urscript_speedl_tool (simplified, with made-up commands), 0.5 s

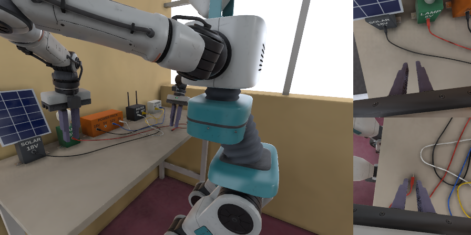R -9 319 863, -16 95 -27, -86 0 51, 21. L -372 247 532, -15 98 8, 50 0 87, 21. Base. Camera 352, 1 30 95, 100 -2 0

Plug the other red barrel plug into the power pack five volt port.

right: speedl(in_tool([-0.002, -0.001, 0.030, 0.00, 0.00, 0.00]), a=5)
right: rq_move(212)
left: speedl(in_tool([0.000, 0.000, 0.000, 0.00, 0.00, 0.00]), a=5)
left: rq_move(214)
set_base([0.000, 0.000, 0.000])
